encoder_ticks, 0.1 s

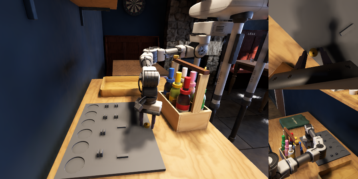R joints -3 85 -93 77 86 -86 20, 692 405 29, 0 0 -100, 87 -50 0, 42. Torso joints 690. Base. Camera 843 896 427, -16 -90 -40, -99 17 2
2009,3019,990,2920,3026,1070,2279,42,690,0,0,2048

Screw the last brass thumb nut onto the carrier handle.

2009,3019,990,2920,3026,1070,2279,4,690,0,0,2048
